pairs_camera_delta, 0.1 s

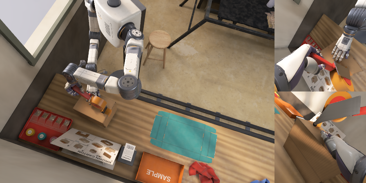R -322 40 1358, -2 72 69, 9 69 -72, 28, tips 53 105 75, 26 144 97, 5 152 104, -18 147 95, -40 123 85. L -363 -2 1105, 33 64 69, 85 13 -52, 17, tips 15 -28 124, 21 -59 125, 2 -61 125, -12 -50 120, -27 -56 109. Base. Camera 2241, 6 -38 -92

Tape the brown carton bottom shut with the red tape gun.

R: position x=+21 y=-37 z=+12 rotation rx=+3.3 ry=+1.9 rz=+5.1 grip=-1 thumb thumb_x=+2 thumb_y=-1 thumb_z=+0 index index_x=+0 index_y=+0 index_z=-1 middle middle_x=+0 middle_y=+2 middle_z=-2 ring ring_x=+0 ring_y=+0 ring_z=+0 little little_x=+0 little_y=+0 little_z=+0 | L: position x=-7 y=-3 z=+3 rotation rx=+0.3 ry=-1.4 rz=+0.5 grip=-15 thumb thumb_x=+11 thumb_y=-42 thumb_z=-20 index index_x=-2 index_y=+21 index_z=-10 middle middle_x=+3 middle_y=+16 middle_z=-9 ring ring_x=+0 ring_y=+0 ring_z=+0 little little_x=+0 little_y=+0 little_z=+0 | base forward=+0 left=+0 turn_left=+0.0
